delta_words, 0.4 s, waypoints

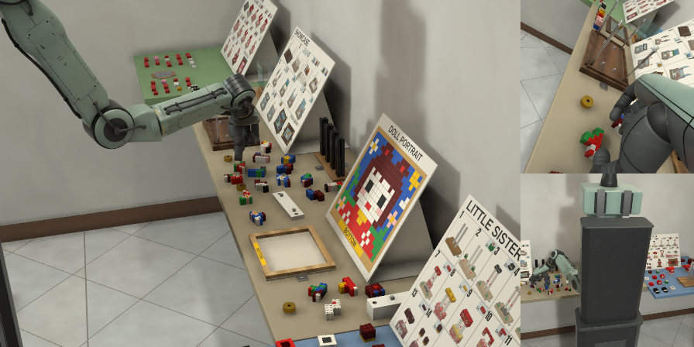R -95 891 2019, 0 100 1, 9 -1 100, 31, tips 22 23 130, 21 92 134, 8 52 90, -13 48 80. Base. Camera 940, -2 43 90, 100 5 0

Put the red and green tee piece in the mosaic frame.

R right 3 down 10 away 2 tipaway 1 ccw 5 close 1t500500499i501497496m500500500r500500500
